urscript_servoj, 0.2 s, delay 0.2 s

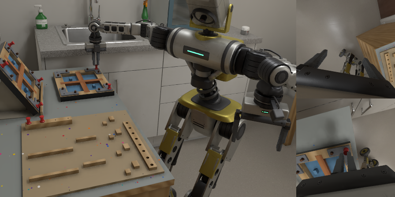R joints 102 131 -98 81 -98 90 66, 44 -691 71, 0 0 -100, -90 43 0, 11. L joints 97 85 -79 120 -80 105 -119, 329 369 204, 0 0 -100, 42 -91 0, 110. Torso joints 370. Base. Camera 1069 597 671, -68 -58 -45, -67 74 6
servoj([1.7805, 2.2934, -1.7054, 1.4209, -1.7118, 1.5751, 1.1565]) # right
rq_move(230) # right
servoj([1.6938, 1.4830, -1.3767, 2.0902, -1.3995, 1.8405, -2.0732]) # left
rq_move(0) # left
set_torso([0.370])
set_base([0.000, 0.000, 0.0000])

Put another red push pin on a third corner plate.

servoj([1.7777, 2.2621, -1.7248, 1.7281, -1.7402, 1.5912, 1.4147]) # right
rq_move(185) # right
servoj([1.6932, 1.4833, -1.3772, 2.0897, -1.4003, 1.8394, -2.0740]) # left
set_base([0.000, 0.000, 0.0003])
